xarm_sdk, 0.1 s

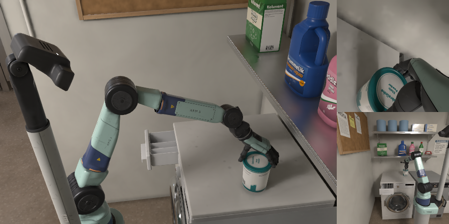R 88 -643 978, -2 -2 -100, -25 -97 2, 96, tips 14 -16 122, 21 107 124, 3 106 125, -13 102 122, -28 99 105. Camera -776 -255 1801, 83 -6 -55, -10 -99 -5
arm.set_servo_cartesian([87.8, -643.0, 978.1, 178.7, 0.6, -14.2])
arm.set_gripper_position(850)
arm.move_thumb(13.7, -15.7, 121.7)
arm.move_index(21.0, 107.1, 123.7)
arm.move_middle(3.3, 106.5, 125.0)
arm.move_ring(-13.0, 101.7, 121.7)
arm.move_little(-28.0, 99.2, 105.1)

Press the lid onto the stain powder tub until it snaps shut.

arm.set_servo_cartesian([87.7, -643.2, 976.4, 178.5, 0.8, -14.3])
arm.set_gripper_position(819)
arm.move_thumb(15.6, 13.0, 127.5)
arm.move_index(20.3, 93.9, 127.5)
arm.move_middle(3.6, 99.6, 126.1)
arm.move_ring(-12.8, 98.5, 122.3)
arm.move_little(-28.3, 100.7, 104.3)
